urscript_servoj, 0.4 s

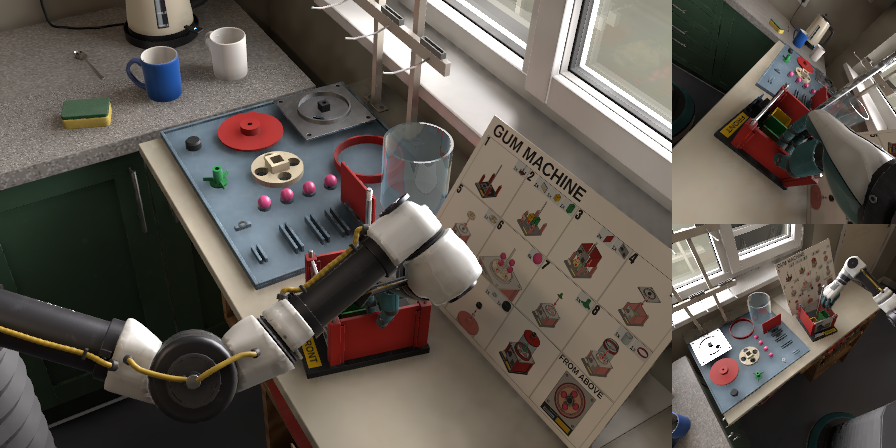R joints 39 59 64 87 -101 -67, 444 -549 99, 0 6 -100, 57 82 5, 4, tips 15 38 124, 21 58 126, 3 55 124, -10 40 66, -21 39 59. Torso joints 362. Base. Camera -264 -908 969, 64 39 -66, 52 -85 0
servoj([0.6786, 1.0307, 1.1190, 1.5269, -1.7614, -1.1666])
rq_move(245)
set_thumb([0.015, 0.038, 0.124])
set_index([0.021, 0.058, 0.126])
set_middle([0.003, 0.055, 0.124])
set_ring([-0.010, 0.040, 0.066])
set_little([-0.021, 0.039, 0.059])
set_torso([0.362])
set_base([0.000, 0.000, 0.0000])

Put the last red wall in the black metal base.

servoj([0.8373, 1.0036, 1.0543, 1.4416, -1.8408, -1.1080])
rq_move(210)
set_thumb([0.015, 0.031, 0.124])
set_index([0.023, 0.063, 0.125])
set_middle([0.005, 0.062, 0.125])
set_ring([-0.010, 0.041, 0.065])
set_base([0.000, 0.000, 0.0001])
